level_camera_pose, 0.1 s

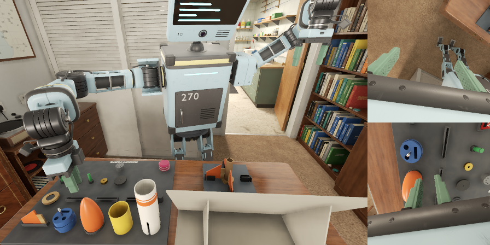R -334 385 367, 1 100 1, -27 0 96, 24. L 511 100 732, 0 100 0, -97 0 -23, 110. Base. Camera 521, -1 45 89, 100 2 0
R416596342501600501473500596024 L628525433500600500403500477110 B500500500

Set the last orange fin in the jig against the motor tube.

R402597337500600500486500599024
